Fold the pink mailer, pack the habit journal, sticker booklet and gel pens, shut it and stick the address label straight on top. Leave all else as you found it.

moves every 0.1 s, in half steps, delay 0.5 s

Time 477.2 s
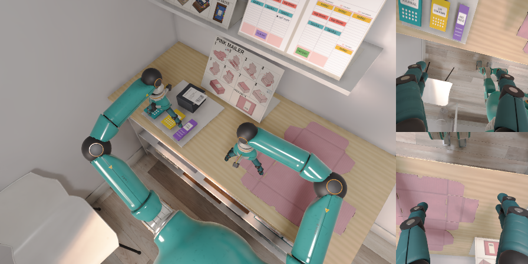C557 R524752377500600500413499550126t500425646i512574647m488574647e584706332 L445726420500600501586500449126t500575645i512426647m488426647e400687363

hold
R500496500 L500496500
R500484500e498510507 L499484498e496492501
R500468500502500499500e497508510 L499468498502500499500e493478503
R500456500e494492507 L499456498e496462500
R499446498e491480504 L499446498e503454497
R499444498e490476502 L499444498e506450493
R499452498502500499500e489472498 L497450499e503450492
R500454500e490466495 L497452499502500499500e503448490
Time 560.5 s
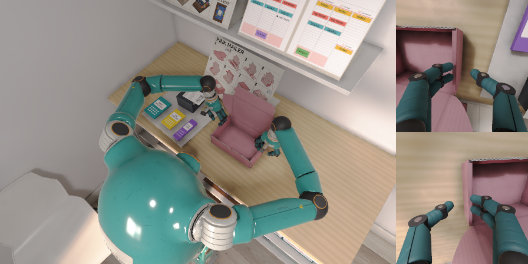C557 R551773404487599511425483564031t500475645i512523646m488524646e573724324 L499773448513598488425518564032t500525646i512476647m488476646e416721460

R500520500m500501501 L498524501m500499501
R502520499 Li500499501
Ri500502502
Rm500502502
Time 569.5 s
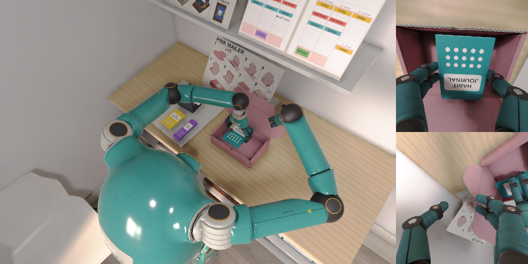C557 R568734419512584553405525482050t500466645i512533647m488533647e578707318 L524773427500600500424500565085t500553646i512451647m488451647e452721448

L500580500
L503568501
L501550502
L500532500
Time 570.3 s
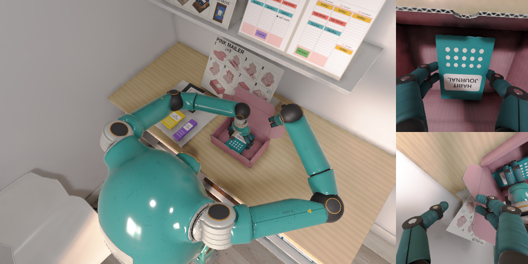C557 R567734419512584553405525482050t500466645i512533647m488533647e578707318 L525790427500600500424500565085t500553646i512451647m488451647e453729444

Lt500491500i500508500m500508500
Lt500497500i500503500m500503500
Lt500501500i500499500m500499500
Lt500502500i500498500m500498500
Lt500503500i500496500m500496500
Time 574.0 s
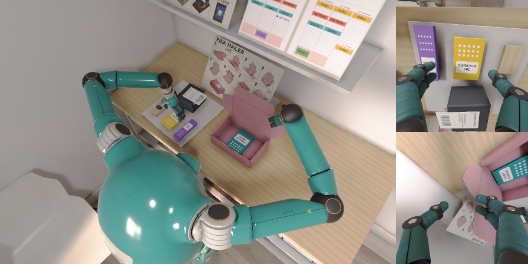C557 R567734419512584553405525482050t500466645i512533647m488533647e578707318 L442776465500600500427500569100t500559646i512443647m488443647e369703453

L500510500t500494500i500504500m500504500
L497526499
L497536499500502500500i500504500m500504500
L497536499t500499500i500501500m500501500e507510503
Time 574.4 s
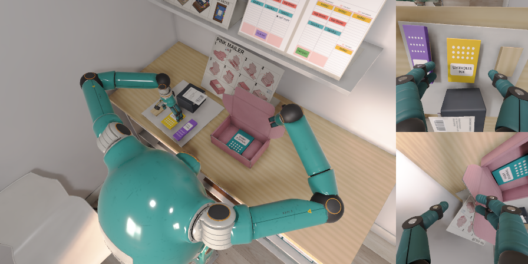C557 R567734419512584553405525482050t500466645i512533647m488533647e578707318 L440778466500600500427500569100t500559646i512443647m488443647e368703452

L499536498t500496500i500503500m500503500
L500534500t500502500i500501500m500501500
L500526500t500497500i500504500m500504500
Lt500502500i500500499m500500499
Lt500496500i500503500m500503500
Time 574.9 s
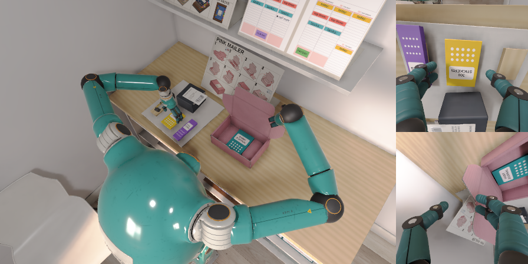C557 R567734419512584553405525482050t500466645i512533647m488533647e578707318 L440782466500600500428500569091t500554646i512446647m488446647e369705453

Lt500501500i500499500m500499500
hold
Lt500496500i500505500m500505500
Li500505500m500505500
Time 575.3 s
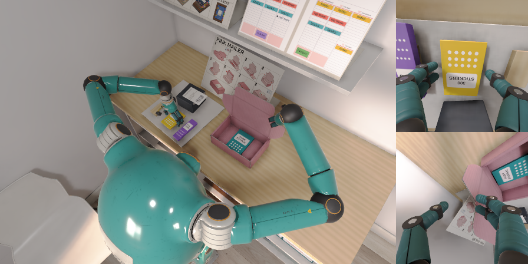C557 R567734419512584553405525482050t500466645i512533647m488533647e578707318 L440789466500600500428500569088t500553646i512448647m488448647e370708453

Li500505500m500505500
Lt500497500i500505500m500505500
Li500505500m500505500
Lt500498500i500505500m500505500
Lt500497500i500505500m500505500
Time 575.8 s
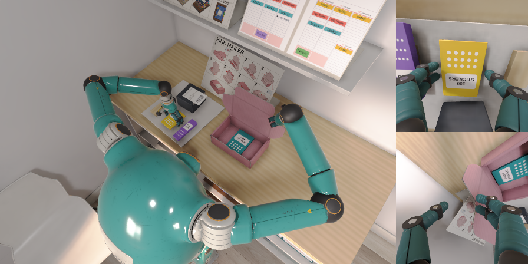C557 R567734419512584553405525482050t500466645i512533647m488533647e578707318 L440789466500600500428500569083t500551646i512451646m488451647e370708453

Lt500502500i500501500m500501500
Lt500497500i500503500m500503500
Lt500491500i500505500m500505500
Lt500487499i500508499m500508499
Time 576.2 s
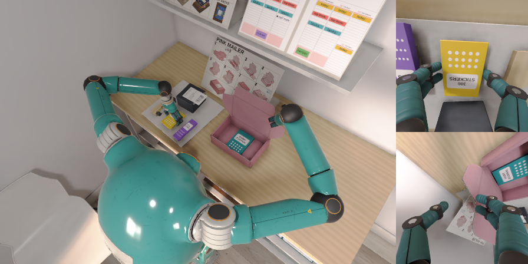C557 R567734419512584553405525482050t500466645i512533647m488533647e578707318 L440789466500600500428500569074t500547646i512456646m488456647e370708453

hold
L500484500t500488499i500510499m500510499
L500456500
L507430496
L520416483
L536424471
L555444459
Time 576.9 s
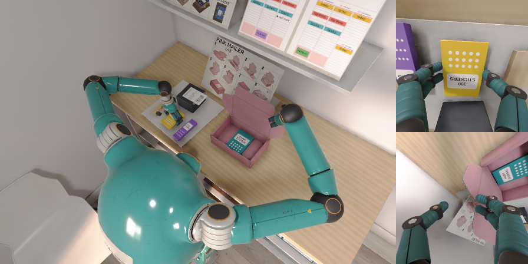C557 R567734419512584553405525482050t500466645i512533647m488533647e578707318 L440789466500600500428500569070t500546646i512458646m488458646e370708453

L568468451498498501500
L577486445
L582496442500498500500
L582496439500498500500
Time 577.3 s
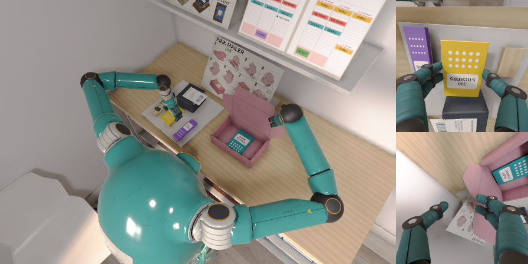C557 R567734419512584553405525482050t500466645i512533647m488533647e578707318 L441776464500600500428500569070t500546646i512458646m488458646e369702453

L584496445
L589500454500498500500
L593502464499498498500
L595502471499498498500
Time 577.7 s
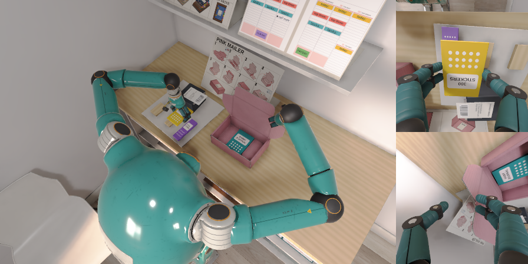C557 R567734419512584553405525482050t500466645i512533647m488533647e578707318 L455768454500600500427500569070t500546646i512458646m488458646e381707458

L597502478500498500500
L598504479500498500500
L597506478
L591508476
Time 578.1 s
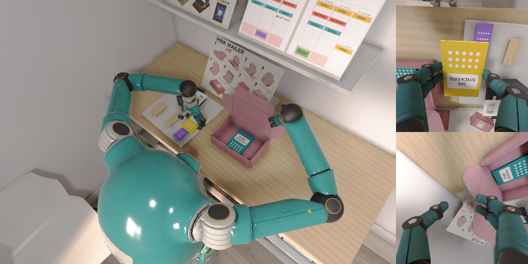C557 R567734419512584553405525482050t500466645i512533647m488533647e578707318 L473768442500600500426500568070t500546646i512458646m488458646e402715462

L584512476502498499500
L580516474e575500470
L578516475499498498500e572498467
L578516475499498498500
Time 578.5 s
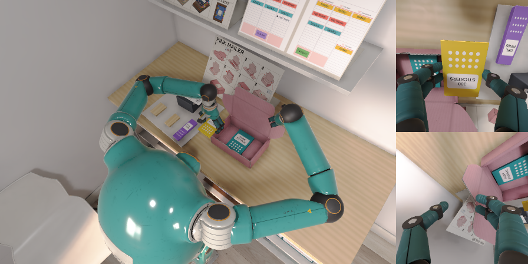C557 R567734419512584553405525482050t500466645i512533647m488533647e578707318 L494768437500600500425500567070t500546646i512458646m488458646e424719460

L560514479
L529506489
hold
hold
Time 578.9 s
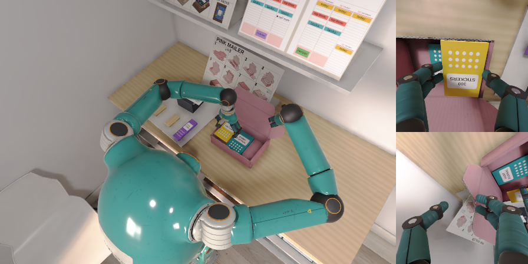C557 R567734419512584553405525482050t500466645i512533647m488533647e578707318 L513771431499600500425499566070t500546646i512458646m488458646e443720453

L498500501
hold
L500506500
L498530501
